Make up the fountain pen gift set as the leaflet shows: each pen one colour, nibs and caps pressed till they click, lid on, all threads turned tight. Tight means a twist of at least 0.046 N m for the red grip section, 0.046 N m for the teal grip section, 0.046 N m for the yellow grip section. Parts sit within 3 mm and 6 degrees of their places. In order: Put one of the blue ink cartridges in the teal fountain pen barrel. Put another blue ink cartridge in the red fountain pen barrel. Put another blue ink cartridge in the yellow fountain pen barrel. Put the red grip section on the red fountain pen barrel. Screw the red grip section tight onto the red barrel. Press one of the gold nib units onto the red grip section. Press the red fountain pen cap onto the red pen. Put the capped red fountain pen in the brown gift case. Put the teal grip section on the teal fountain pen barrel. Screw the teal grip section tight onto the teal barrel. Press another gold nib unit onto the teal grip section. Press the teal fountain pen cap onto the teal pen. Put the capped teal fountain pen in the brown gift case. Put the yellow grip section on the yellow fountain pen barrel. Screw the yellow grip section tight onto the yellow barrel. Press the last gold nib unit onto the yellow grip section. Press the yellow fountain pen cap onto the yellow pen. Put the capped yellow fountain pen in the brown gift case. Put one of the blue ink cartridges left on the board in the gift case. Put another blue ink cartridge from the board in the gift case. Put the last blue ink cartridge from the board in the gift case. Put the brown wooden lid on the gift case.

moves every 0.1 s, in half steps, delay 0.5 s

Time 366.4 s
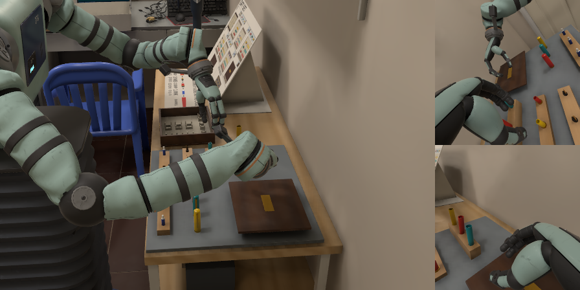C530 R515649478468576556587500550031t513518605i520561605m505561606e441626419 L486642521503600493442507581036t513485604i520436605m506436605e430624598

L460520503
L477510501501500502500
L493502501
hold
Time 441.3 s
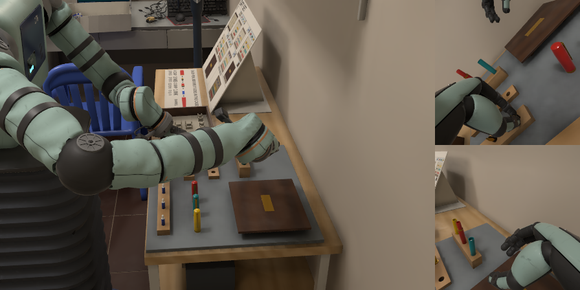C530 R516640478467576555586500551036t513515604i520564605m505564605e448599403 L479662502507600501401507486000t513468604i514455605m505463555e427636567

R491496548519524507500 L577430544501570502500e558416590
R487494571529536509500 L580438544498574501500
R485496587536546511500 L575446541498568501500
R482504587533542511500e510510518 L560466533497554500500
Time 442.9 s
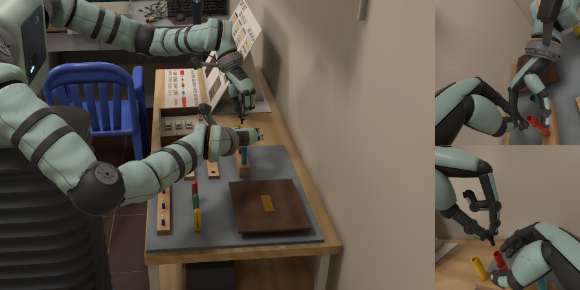C530 R512648517492547588600501509029t512518604i520560605m505560605e446621419 L512634518504600495435506576000t513468604i514455605m505462553e446609588

R497498500
hold
Lt502491497i501508497
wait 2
R493496495508500491500t500504500i500496500m500495500 L489502493508500493500t503487495i502512495
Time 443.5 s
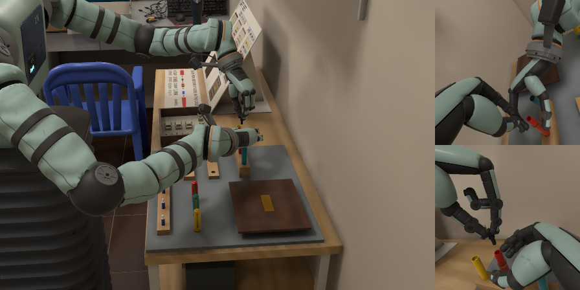C530 R512648517492547588600500509029t512518604i520560605m505560605e446621419 L512634518504600495435506576000t513468604i514455605m505462553e446610588

R489498491515500484500 L483506486515500487500t502486494i502513494
R489498493512500490500 L485506489511500491500
Rt500503500i500496500m500495500 L495508497
Rt500503500i500496500m500495500 L498510501502500499500
L497508503
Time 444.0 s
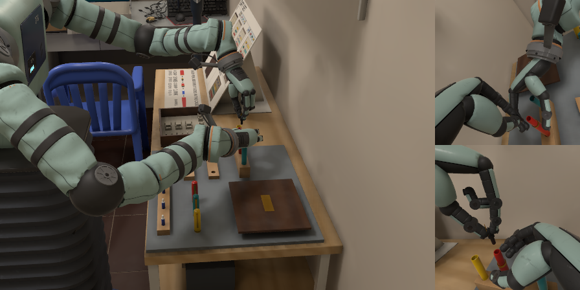C530 R512648517492546588600499509029t512519604i520560605m505560605e445622419 L512635518505600496435506576000t513468604i514455605m505462553e446610588

Rt500503500i500496500m500495500 L497504503
R497496500t500503500i500496500m500495500 L497502500
Rt500503500i500496500m500495500 L497500500
Rt500504500i500496500m500501499
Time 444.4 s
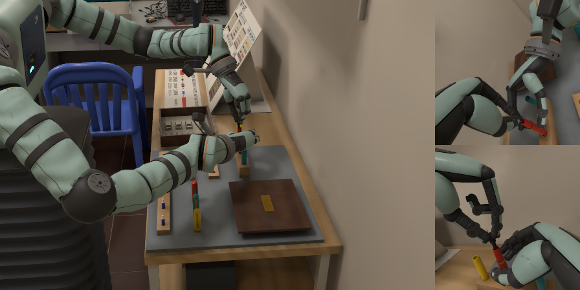C530 R511648515495541591599492509020t513523604i520556605m505554605e443623418 L510637516510599503436505576000t514467603i514455605m505462553e445611587

Rt500504500i500496500m500501499
Rt501500500i501500500m500497499
Rt501505498i500497498m500493498
Rt501510496i499495497m499492497
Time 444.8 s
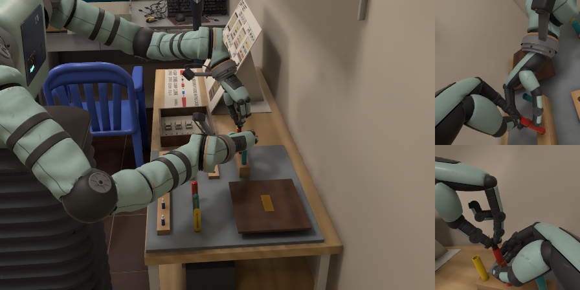C530 R511648515495541591599492509012t513526604i520551605m506550606e443623418 L510639516510599503436504576000t514467603i514455605m505462553e445612587

Rt501511496i498494498
Rt501513496i498494498m499492497
L497498500502500499500
Rt502513496i499493498 L497500500
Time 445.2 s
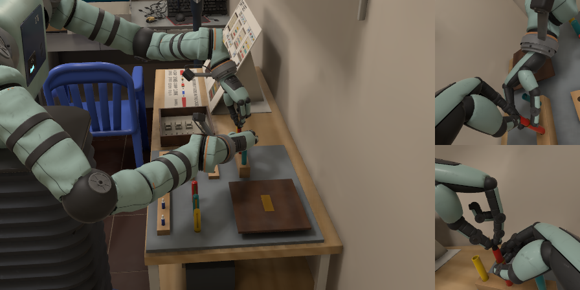C530 R511648515495541591599492509010t513527604i520550606m506550605e443623418 L510639516510599503436504576000t514467603i514455605m505462553e445612587

Rm500491496 L497502500500500497500
L497504500
Ri499493497m499491496 L498508501
L498510501
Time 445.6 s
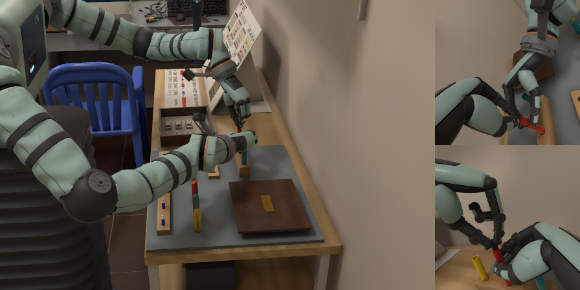C530 R511648515495541591599492509007t512529604i519549605m505549605e443623418 L510639516511599503436504576000t514467603i514455605m505462553e445612587

L498512504
L498516504
hold
Lt501487495i502514494
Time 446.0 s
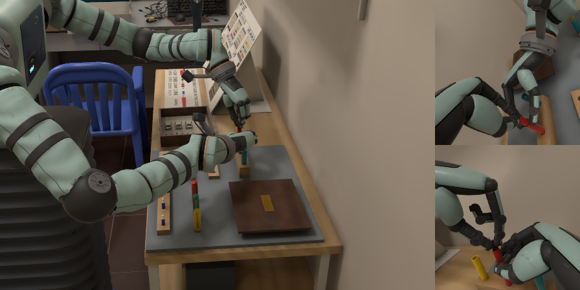C530 R511648515495541591599492509007t512529604i520549605m506549605e443623418 L510639516512599503436505576000t513467603i514455605m505462553e444612587

hold
hold
Rt502506498i499497499m500495498 L500512503t501494498i501507497
R498496501t500501500i500499500m500499500 L500510503t501500500i500501500
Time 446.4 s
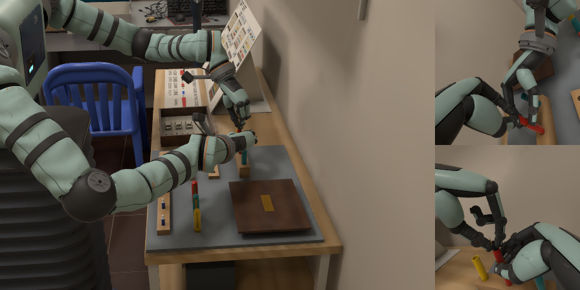C530 R511648515495541591599492509007t512530604i520548605m505549606e443623418 L510640516512599503436506576000t513467603i514455604m505462553e444613587

Rt500499500i500501500m500501500 L500506503t500501500i500499500
Rt500498500i500502500m500502500 L500504503t500501500i500498500
R497496500t500498500i500502500m500502500 L497500503t500502500i500498500
R497494497t500497500i500503500m500503500 L497496503t500503500i499497500
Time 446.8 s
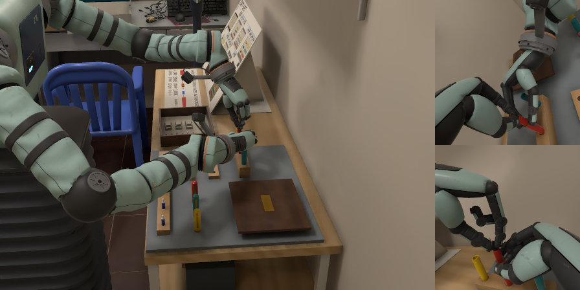C530 R511648515495541591599492509007t512529604i520548605m505549606e443623418 L510640516512599503436506576000t513467603i514455604m505462553e444613587

R499482480t501491500i500509500m500510499 L498494501t500510500i499489500m500500502
R497470460496500498500t501486500i500514500m500514499 L498488501t500514501i499485500m500501506
R486464446484496493500t501487500i500514500m500514499 L494468502t500510501i499489500m500500505
R472462440468490490500m500509500 L491450511500502500500i500495501m500500502
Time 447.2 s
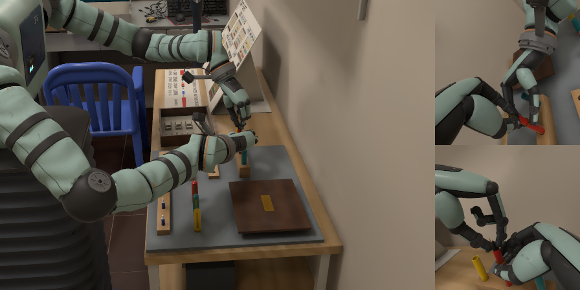C530 R511648515495541591599492509011t512527604i520550605m505551606e443623417 L510640516512599503436505576000t513469603i514453605m505462553e444612587

R456466446451484486500 L475456542500504506500m500500504
R444476453439480481500i500502500 L459472578498506510500
R439486457432480479500 L451482597498508510500m500501504
R439492457432480479500 L451488597498508510500
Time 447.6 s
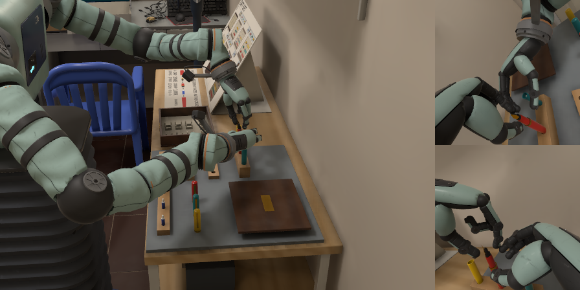C530 R510643507495546589599491510035t512516604i520563605m505564605e442618409 L510637516512599504436505576016t513481604i513440605m506463558e445611588

R444512450436480481500 L457490585498506510500e458496562
R452530444442482484500 L464490568498504510500e464496550
R460534447450486488500 L472492550498504507500e473494536
R467532455460488490500 L480494538500504506500
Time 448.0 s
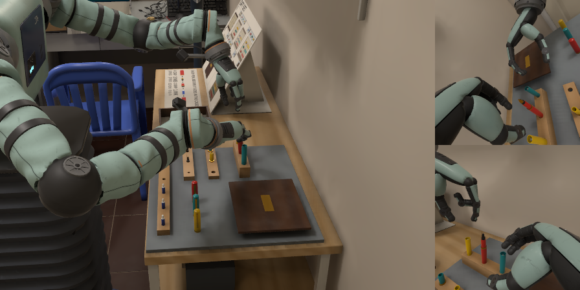C530 R499639495494580560595486527043t513512604i520567605m505568605e442603398 L503630531507600502439503579018t513482604i513439606m506463561e440608602

R473528465467490492500 L488496520
R479520476476492494500 L495498507
R488510486487496498500
hold
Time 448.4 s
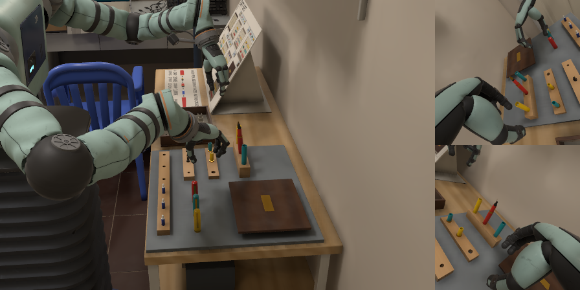C530 R488645482500598520589490544044t513512604i520567605m505568605e441595394 L495628546502600500442501581018t513482604i513439606m506464562e432607614

L497496500
hold
hold
hold
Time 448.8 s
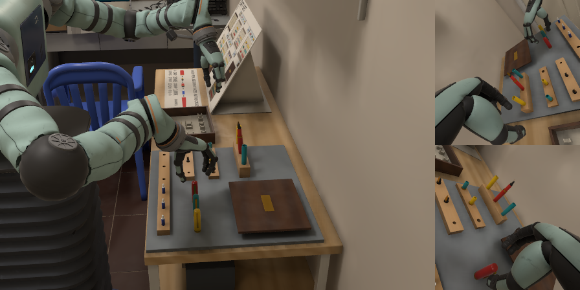C530 R484650476504600503586495550044t513512604i520567605m505568605e440594393 L494628549501600500442500582018t513482604i513439606m506464562e431606616

L499498498
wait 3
Lt500501500i500499500m500500501
Lt500507501i501492501m499499510
Lt500517502i503482501m498488529
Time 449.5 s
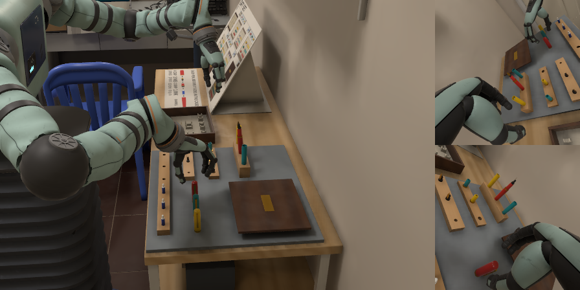C530 R484650476504600502586495550044t513512604i520567605m505568605e440594393 L494628549500600500442500582018t513482604i513439606m506464562e431606616

Lt500524500i504477499m499463540
Lt500522498i505481498m500451533
Li505487498m501461516
Lm502477502
Lm501489499
hold
R497500500t500505500i500495500m500495500
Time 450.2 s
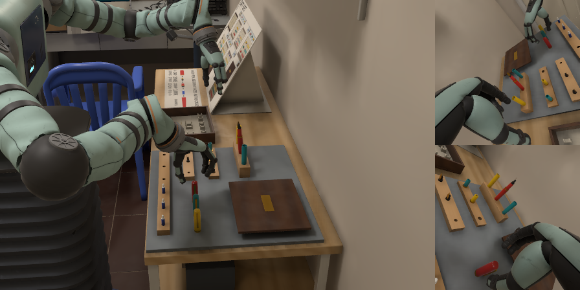C530 R484650476504600502586495550044t513512604i520567605m505568605e440594393 L494628549500600500442500582055t512501606i516420606m504445598e431606616

R496508498499498498500e501500502
R496514498t500505500m500495500
R499514498t500504500i500495500m500495500
R497514500t500503500i500495500m500495500
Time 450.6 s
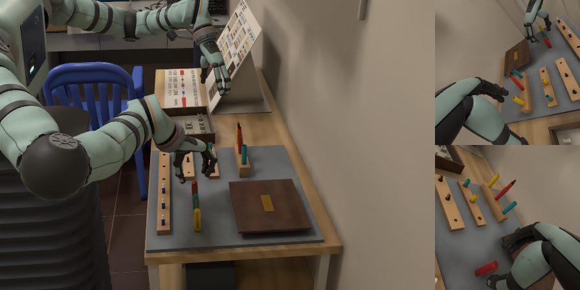C530 R484650476504600502586495550044t513512604i520567605m505568605e440594393 L494628549500600500442500582080t512510603i520412605m505412605e431606616

R498510501t500503500m500495500
R498508501t500503500i500496500m500495500
R497508500t500503500i500496500m500495500
R497504500t500503500i500496500m500495500
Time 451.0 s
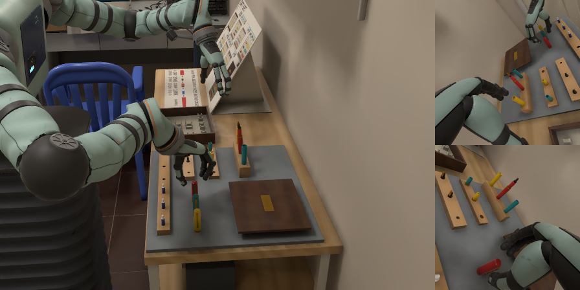C530 R484653475504600502586495551034t513516604i520563605m505563605e440595393 L494628549500600500442500582080t512510603i520412605m505410605e431606616

Rt500503500i500496500m500495500
Rt500503500i500496500m500495500
Rt500503500i500495500m500495500
Rt500504500i500495500m500495500
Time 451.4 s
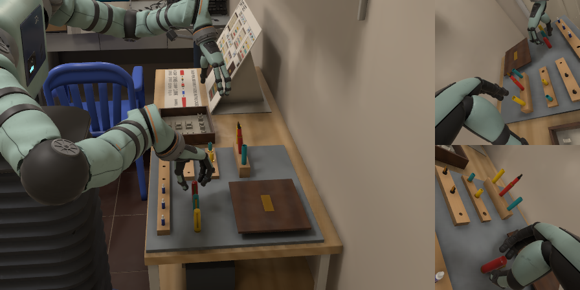C530 R484656476504600502586495551025t513519604i520558605m505557605e440597393 L494628549500600500442500582080t512510603i520412605m505410605e431606616

Rt500504500i500495500m500495500
Rt500504500i500495500m500495500
Rt500504500i500495500m500495500
Rt499500500i499497500m500499499
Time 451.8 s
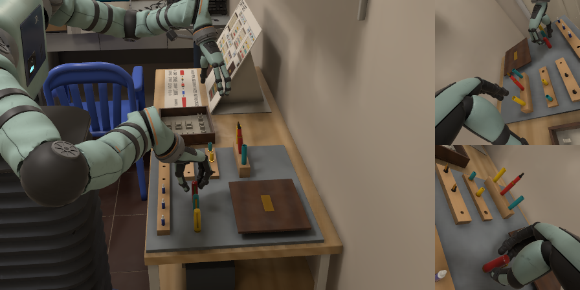C530 R484657476504600502586495551017t513522604i520553605m505551605e439597393 L494628549500600500442500582080t512510603i520412605m505410605e431606616

Rt500505499i499498499m500498498
Rt501510497i498496498m500496497
Rt502514495i498494497m500494496
R499498498t501511497i499495498m500495498
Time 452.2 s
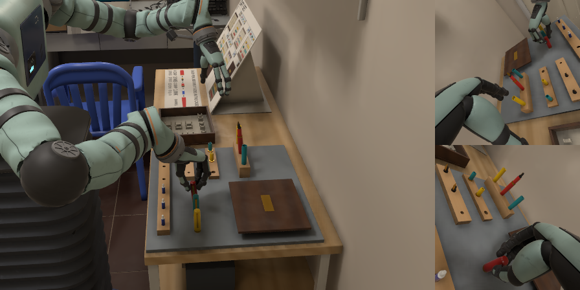C530 R484657476505600502586495551009t513526604i521548606m505546606e440597393 L494628549500600500442500582080t512510603i520412605m505410605e431606616

Rt501511497i499493498m500494498
hold
Rm499493497
R497486500 Lt500495501i500506500m500506500
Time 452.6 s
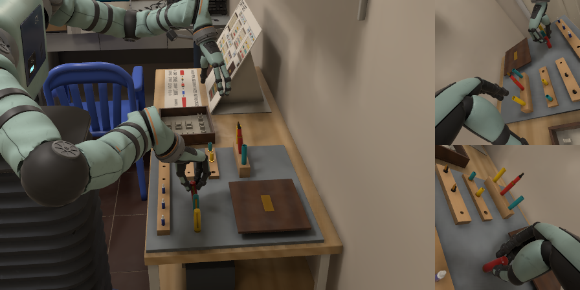C530 R484657476504600502586495551007t513527604i520547605m505545605e439597393 L494628549500600500442500582080t512510603i520412605m505410605e431606616

R496466501t501512496i498493497 Lt500490501i500511500m500512500
R498442501 Lt500487501i500512500m500513500
R501422504500502500500 Lt500487500i500511500m500513500
R510416521500514500500t501509498i498495498m500496498 Lt500489500i500506500m500512500
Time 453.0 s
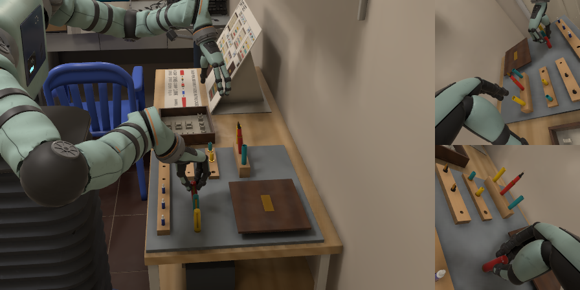C530 R484657475505600502586495551006t513527604i521547606m506545606e439597393 L494628549500600500442500582080t512510603i520412605m505410605e431606616

R528422548500532500500t501510497i498494498m500495498 Lt500495500i500506500m500505500
R544432570500544503500t501509498m500496498e582484590 Lt500495500i500505500m500505500
R550442583500552503500t501510497 Lt500495500i500502500m500501500
R551448588499556498500t501512496i499493497m500495497 Lt500499500i500502500m500502500
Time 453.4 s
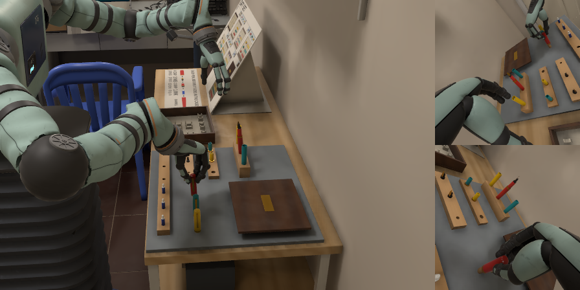C530 R484648476505600502586495551005t513528604i521546605m505544605e441590392 L494628549500600500442500582064t513500605i520424605m505422605e431606616

R550450586500558497500t501513496m500494497 Lt500497500i500502500m500502500
R546452582500554497500 Lt501491499i500506500m500505499
R541458575500550497500i498493497 Lt500497500i500501500m500501500
R536476564500544497500 Lt500501500
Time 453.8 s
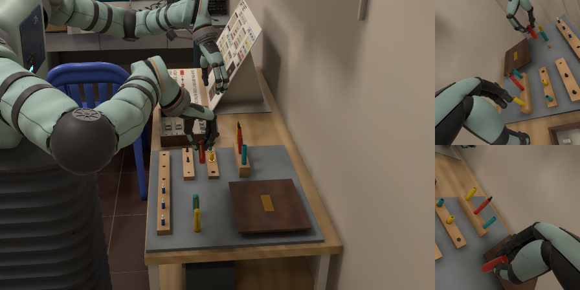C530 R492632487503600501596497527006t513527604i520547606m505544605e457586410 L494628549500600501442500582048t512491605i520431605m505430605e431606616

R533498554499536498500
R527512540502528499500
R519518528502520499500 Lt500502500
R509514516500512497500
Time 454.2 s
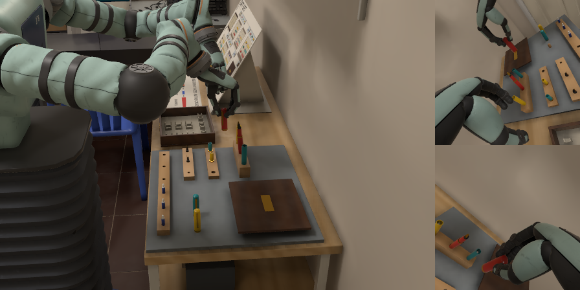C530 R503622505504600499599496485005t513528604i521547605m506544605e468578438 L494628549500600500442500582038t513485604i520434605m505434605e431606616

R501506504500506497500
R499500498
hold
hold
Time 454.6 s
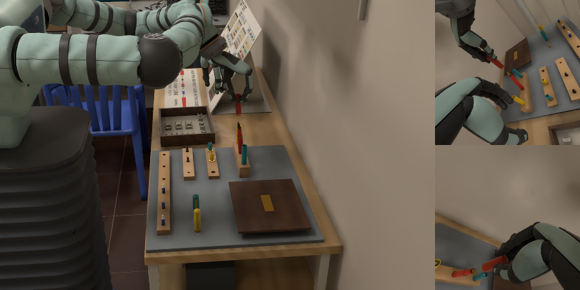C530 R510622516503600498592496460005t513528604i521547605m506544605e469577455 L494628549500600500442500582042t513488604i520433605m505433605e431606616

hold
hold
R499498496 L497496497
hold
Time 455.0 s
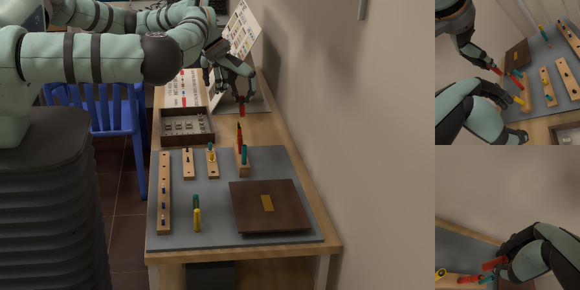C530 R512624518504600498590495456005t513528604i521547605m506544605e469577457 L494628549500600500442500582043t513489604i520433605m505433605e431606616

L499498496
hold
Rt502513496 L497496497
R493498495
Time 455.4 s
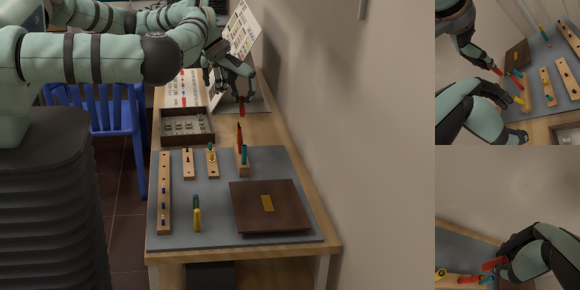C530 R512624518504600498590495456005t513528604i521547605m506544605e469577456 L494628549500600500442500582043t513489604i520433605m505433605e431606616

R483502483505500496500
R477508473509500492500
R483514480508500493500
R493522492
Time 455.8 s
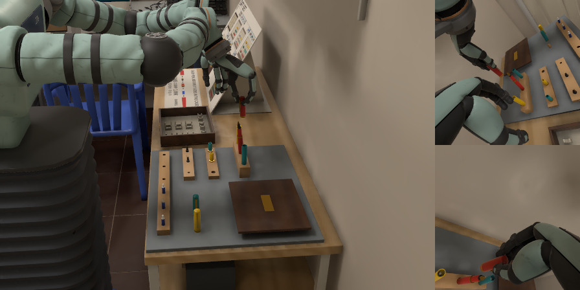C530 R512624518504600498590495456005t513528604i521547605m506544605e469578456 L494628549500600500442500582043t513489604i520433605m505433605e431606616

R500526500
R501526502
R500526503
R498524501
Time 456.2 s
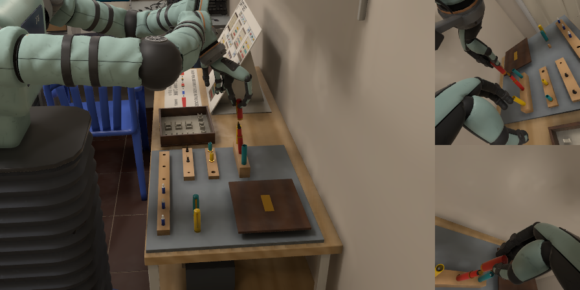C530 R509626514508600502590494456006t514528604i521547605m506544605e469579450 L494628549500600500442500582043t513489604i520433605m505433605e431606616

R499520498
R499516498
R500514500
R498516501
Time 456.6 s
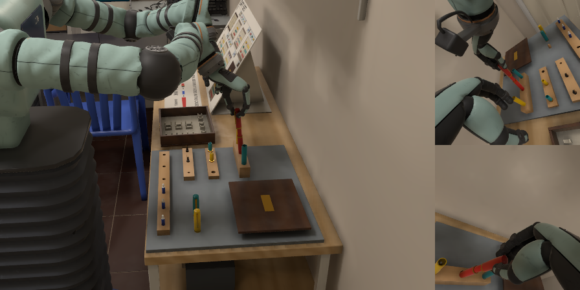C530 R509632515508600502590494456006t514528604i521547605m506544605e469583451 L494628549500600500442500582043t513489604i520433605m505433605e431606616

hold
R499512498
hold
hold
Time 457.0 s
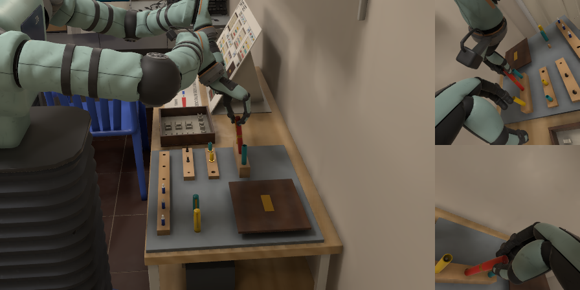C530 R509637515509600502590493456005t514528604i521547605m506544605e468586452 L494628549500600500442500582043t513489604i520433605m505433605e431606616

R499506498t501510497i498495499m499497499
R499502498t500503499i499498500m500499500
R500500497t500499500i500500499m500501500
R500498497t500498500i500501499m500501500
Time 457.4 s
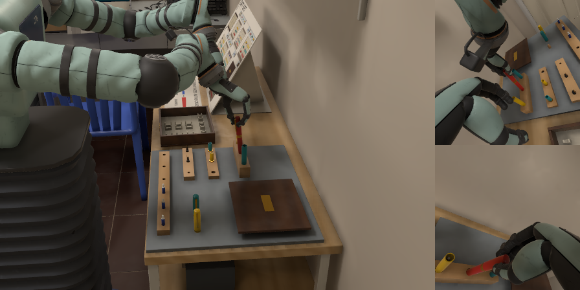C530 R509637515509600503590493456005t514528604i521547605m506543604e468586452 L494628549500600500442500582043t513489604i520433605m505433605e431606615

R497496497t500498500i500502500m500502500
R496490498t500498500i500503500m500503500
R496472498t500495500i500507500m501509500
R499454493503498500500t500491500i500511500m500516500 L496498495502500499500
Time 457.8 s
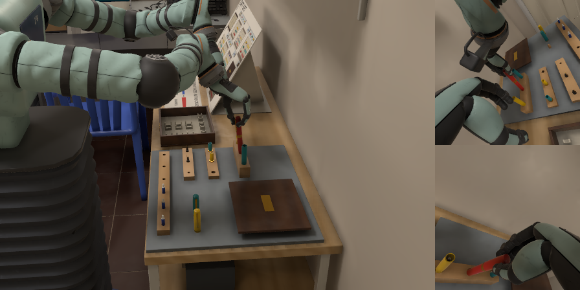C530 R509637515508600502590494456006t514527604i521548606m506543605e468586452 L494628549500600500442500582043t513489604i520433605m505433605e431606615

R505450466516492500500t500493500 L499500480511498491500
R512456431530484498500t499497500 L502500462523494480500
R519468402544476496500i499502500m500503501 L503502439532490470500
R523480385551470495500 L503504424540488461500e542510438
